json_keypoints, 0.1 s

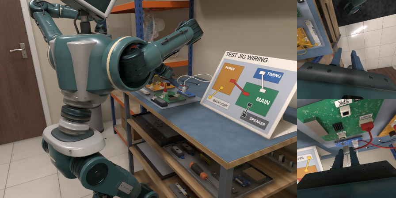R 531 -35 84, 66 -23 -71, 34 94 1, 20. L 315 326 242, -1 0 -100, -71 70 1, 30. Base. Camera -425 -765 424, 67 66 -33, 69 -72 -4
{"right": {"points": [451.0, -7.0, 169.6, 523.9, -53.7, 84.1, 537.4, -16.4, 84.5]}, "left": {"points": [316.3, 325.7, 361.8, 297.7, 343.5, 242.0, 333.0, 308.4, 241.6]}, "base": [0.0, 0.0, 0.000]}

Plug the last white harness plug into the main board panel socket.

{"right": {"points": [450.8, -6.7, 161.3, 526.6, -45.9, 76.3, 533.6, -27.2, 76.3]}, "left": {"points": [316.2, 325.8, 361.9, 297.6, 343.5, 242.1, 333.0, 308.4, 241.7]}}
